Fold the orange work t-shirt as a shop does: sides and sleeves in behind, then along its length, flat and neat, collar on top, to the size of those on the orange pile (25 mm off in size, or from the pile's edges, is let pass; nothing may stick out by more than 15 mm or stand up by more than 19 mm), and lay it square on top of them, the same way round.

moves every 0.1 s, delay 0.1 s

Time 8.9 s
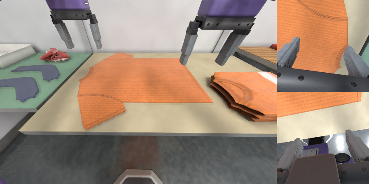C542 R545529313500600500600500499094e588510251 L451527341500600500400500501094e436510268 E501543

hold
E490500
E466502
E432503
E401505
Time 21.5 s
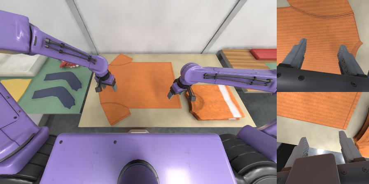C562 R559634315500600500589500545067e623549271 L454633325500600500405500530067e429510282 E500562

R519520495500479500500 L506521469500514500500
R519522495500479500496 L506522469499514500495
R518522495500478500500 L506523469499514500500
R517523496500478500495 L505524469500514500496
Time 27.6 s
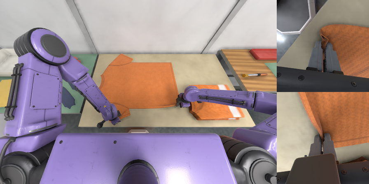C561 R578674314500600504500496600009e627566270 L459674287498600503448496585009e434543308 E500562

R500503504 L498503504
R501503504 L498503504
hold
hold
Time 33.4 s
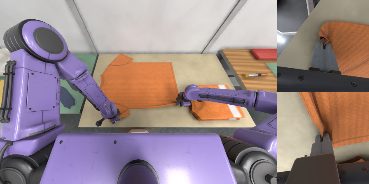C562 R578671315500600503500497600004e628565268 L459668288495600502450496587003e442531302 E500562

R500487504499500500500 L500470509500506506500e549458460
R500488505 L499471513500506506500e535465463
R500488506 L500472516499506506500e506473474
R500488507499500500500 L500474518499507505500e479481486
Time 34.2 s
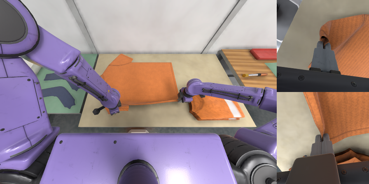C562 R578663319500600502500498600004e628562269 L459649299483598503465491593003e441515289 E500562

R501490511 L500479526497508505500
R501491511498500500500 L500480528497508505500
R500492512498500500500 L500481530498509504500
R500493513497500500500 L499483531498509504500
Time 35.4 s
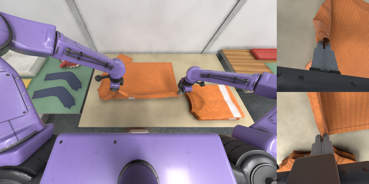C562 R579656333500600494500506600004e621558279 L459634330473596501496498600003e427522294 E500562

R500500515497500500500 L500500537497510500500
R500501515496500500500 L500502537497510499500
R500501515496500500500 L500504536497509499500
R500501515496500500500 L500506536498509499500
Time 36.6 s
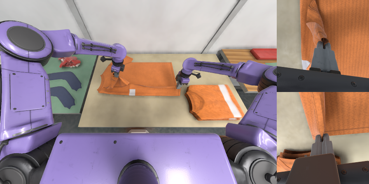C562 R578657344500599484500516599004e612559290 L459638359476597499522506597003e427539305 E500562

R500500500499500500500
hold
hold
hold
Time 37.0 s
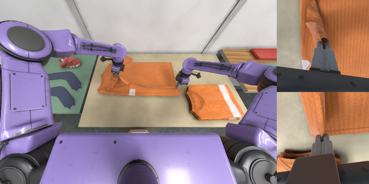C562 R578657344500599483500517599004e612559291 L459638359476597499522506597003e427539305 E500562

R501499498 L500497496501500501500
R501499497501500500500 L500494492501498502500
R500498496 L499491488502497504500
R500498495501500500500 L499489485502496505500
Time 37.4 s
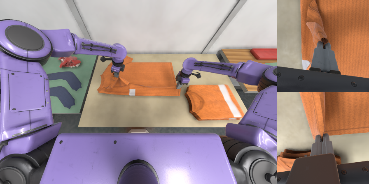C562 R579657344500599484500516599004e613558290 L459637357475597500521505598003e428536304 E500562

R500497494501500500500 L499487483502495506500
R500497493 L499487481502495506500
R500497493502500500500 L500487479502494506500
R500497493 L500488477502494506500
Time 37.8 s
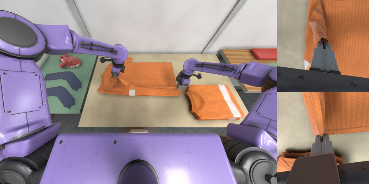C562 R578656342500599485500515599004e614557288 L459633352469595501515504599003e430530301 E500562

R500497493502500500500e508500491 L500488476502494506500
R500497493 L500489476502494506500e509484490
R499497493501500500500 L500490477502495506500e509486491
R500497494501500500500 L500492478502495506500
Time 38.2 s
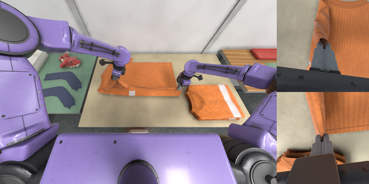C562 R578656340500599488500512599004e617558285 L459629344462593502508502600003e433525297 E500562

R500497495501500500500 L500493481501496505500
R500498496501500500500 L500495483501496504500
R500499497 L500496489
hold
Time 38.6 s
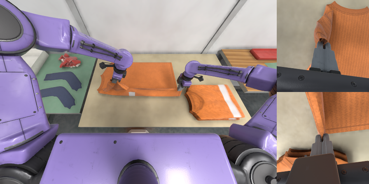C562 R578655338500599489500511599004e618557284 L459627338457590501504500600003e436521295 E500562

L500499498500499501500
L500500500
hold
hold
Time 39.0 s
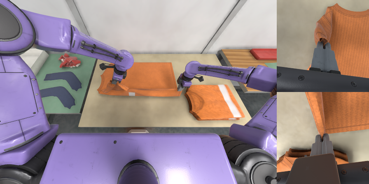C562 R578655338500599489500511599004e618557283 L459626337456590501502500600003e437521295 E500562

hold
hold
hold
hold
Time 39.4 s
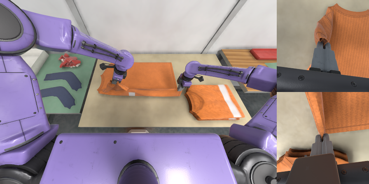C562 R578655338500599489500511599004e618557284 L459626337456590501502500600003e437521295 E500562

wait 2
L500500501
R500500503 L502501509499502499500
R499501507499500500500 L503502519497504499500
R499502510498500500500 L503503526496506499500
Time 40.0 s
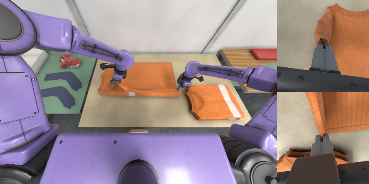C562 R578655339500599489500511599004e617557284 L459627338456590501503501600003e437522296 E500562

R499503510497500500500 L501505529496507499500
R500503510497500500500 L501506530496508498500
R500503510497500500500 L500507529497508498500
R500503509497500500500 L500508528497507497500e495522514
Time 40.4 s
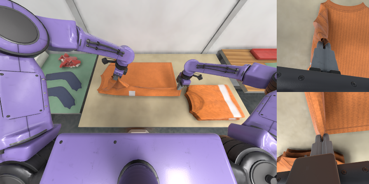C562 R578656342500599486500514599004e614558288 L460628348458591499511506599003e437529300 E500562

R500504509497500500500 L500510527497507497500
R500505509497500500500 L500512527497507496500
R500505509496500500500 L500513527497507496500
R500505509 L500514526497507496500
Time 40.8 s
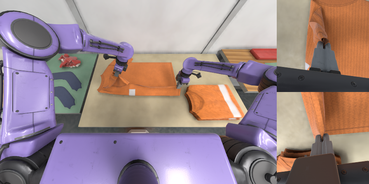C562 R578657345500598483500517598004e611559292 L460632357461592499519509598003e436536305 E500562

R500505509497500500500 L500516525497507495500
R500506508497500500500 L500517523497507495500
R500506507496500500500 L500518523498507494500
R499507507496500500500 L500519522498507494500
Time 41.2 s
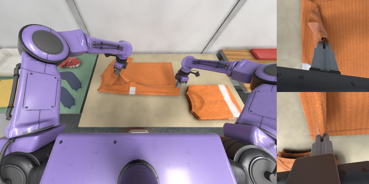C562 R578659348500598479500521598004e608561295 L460637366466594498528512595003e436544309 E500562

R500507507496500500500 L501520521498506494500
R500507506496500499500 L501521519498506494500
R500507506496500500500 L500522518498506493500
R500507506496500500500 L500523517498506493500
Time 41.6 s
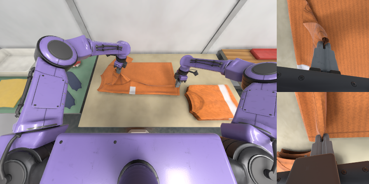C562 R578661350500597474500526597004e604564298 L461644372472596497535513593003e436553311 E500562

R500507505496500500500 L500523516498506493500
R500507505496500500500 L500524514499506492500
R500508504496500500500 L501525513499506492500
R500508504496500500500 L500525511499505492500
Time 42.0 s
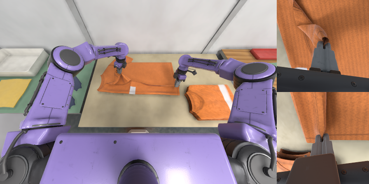C562 R578664352500595470500530595004e600567301 L461651378480598497542512590003e436563313 E500562

R500508503 L500525510499505493500
R500506502498500500500 L500518506500503495500
R500503501 L500509503500502497500
R500501500499500500500 L500502501
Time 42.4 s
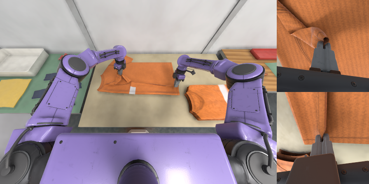C562 R579666353500594467500533594004e598570303 L461659381487599496547510588003e437570313 E500562

hold
hold
hold
R500498498 L500495495500498500500
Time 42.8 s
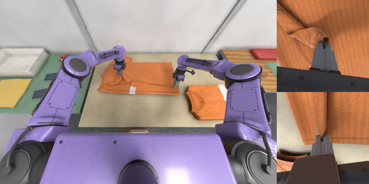C562 R578667353500594466500534594004e597570303 L461659381488599496548509587003e437570313 E500562

R500496495501500500500 L500490489501497500500e485483499
R500494493502500500500 L499484483501495500500
R500493492502500500500 L499481479501494500500
R501493491502500500500 L499480476501493500500
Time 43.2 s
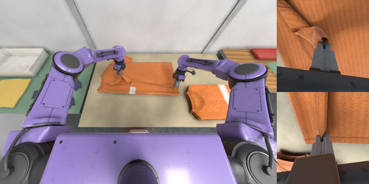C562 R579665351500595468500532595004e600568301 L461655376488599497543508590003e431562312 E500562

R500493491503500500500 L500480474501492500500
R501493490503500500500 L499480472501491500500
R500493489503500500500 L499480470501491500500
R500493487503500500500 L499481468501490501500
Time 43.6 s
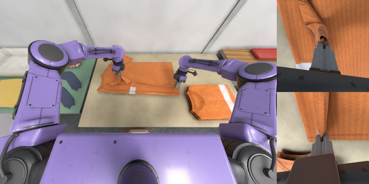C562 R579663348500596471500529596004e604564298 L460648368488599498535506594003e425551309 E500562

R499493487504500500500e516492487 L499482467501490501500e486471488
R500494487504500500500 L499483466501489501500
R500494487504500500500 L499484465501489500500
R500495487504500500500 L499486463501489500500
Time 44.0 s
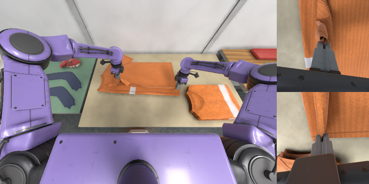C562 R579661344500597476500524597004e609562294 L460643356488599498523504597003e421541305 E500562

R500495486504500500500 L498488462501489500500
R500496486504500500500 L499490462501488501500
R500497486504500500500 L499493462501488501500
R500498486504500500500 L499495462501488501500e497480486
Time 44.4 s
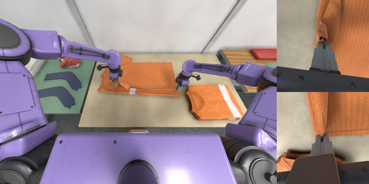C562 R579660339500598481500519598004e614559289 L460639344488599499510502599003e419532300 E500562

R500498486504500500500 L499498463501488501500
R500499486504500500500 L499500463501489500500
R499499486504500500500 L499503464502489500500
R500500487504500500500 L499505465502489500500
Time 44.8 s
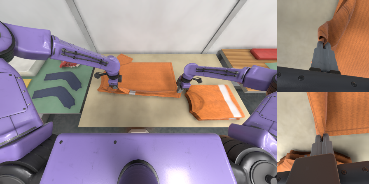C562 R579659335500599486500514599004e617558284 L459639332487599499497500600003e419526295 E500562

R500501487504500500500 L499506466501489501500
R500502488504500500500 L499508468501490501500
R500503488504500500500 L499510469501490501500e511491496
R500503489503500500500 L499512471501491500500e512493498
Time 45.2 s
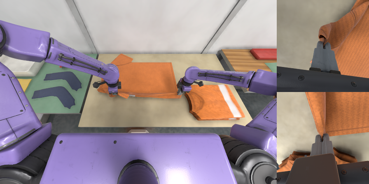C562 R578660331500600491500509600004e620558280 L459642321486599500485498599003e423521293 E500562

R499503490503500500500e508505488 L500512473501491500500e514495499
R499503491503500500500e508505489 L500513475501492500500e516495500
R499503491503500500500 L500513477501492501500e518497500
R500503492503500500500 L500512479501493500500e518498501
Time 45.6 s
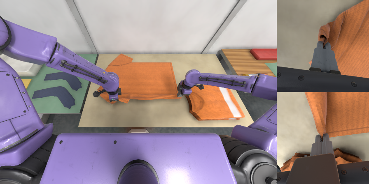C562 R578661327500600494500506600004e623559277 L459646312486599500475497597003e428520293 E500562

R500503493 L500511483501494500500e517498501
R500502496502500500500 L500508489501496500500e512499501
L499504494
hold
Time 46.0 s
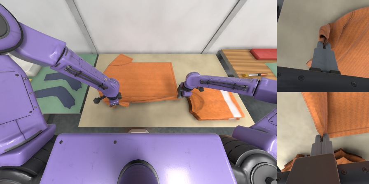C562 R578662326500600497500503600004e624560275 L459649308486599500470496595003e432520293 E500562

hold
L500500500
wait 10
R500500501499500500500 L500500505497501500500
R500500503 L500501510495502500500
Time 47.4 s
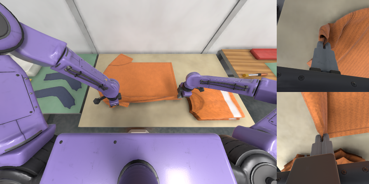C562 R578661326500600497500503600004e624560275 L459649307486599500470496595003e432520293 E500562

R500500505498500500500 L500501514492503499500
R500499507498500500500 L499501517491503499500
R499499507497500500500 L499501518490504498500
R500499507497500500500 L499502519489504499500
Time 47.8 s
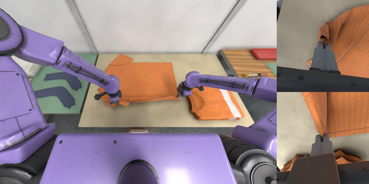C562 R578661327500600494500506600004e623559277 L459649312487599492473505596003e425526297 E500562

R500500507497500500500 L500502520489505499500
R500500508497500500500 L500502522489505499500
R500500509497500500500 L500502524489506498500
R500500510496500500500 L500503525490506498500
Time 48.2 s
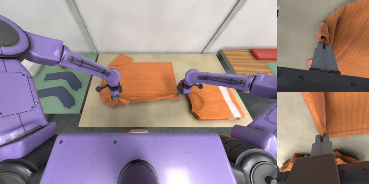C562 R578661330500600491500509600004e620559281 L459650319487597480479517596003e420534301 E500562

R500500509496500500500 L500503525490507497500
R500501510496500500500 L499504526491507498500
R500501510496500500500 L500504526491508497500
R500501511496500500500 L500505527492508497500
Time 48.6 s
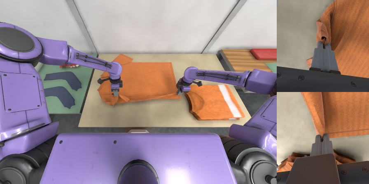C562 R578662333500599486500514599004e617559285 L459651328487594469487529595003e421542305 E500562

R500502510496500500500 L500505527493508497500e505526511
R500502511496500500500 L500505527494508497500e508526511
R500502511495500500500 L500505527495508497500e508526510
R500502511495500500500 L500506527495509497500
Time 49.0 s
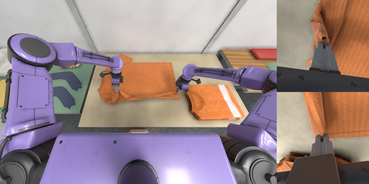C562 R578662337500598481500519598004e614560289 L459653337488592463497537593003e423550309 E500562

R500502511495500500500 L500507527497509496500
R500503510496500500500 L500507526498509496500
R500503510496500500500 L500507526499509496500
R500503510496500500500 L500507525500509496500
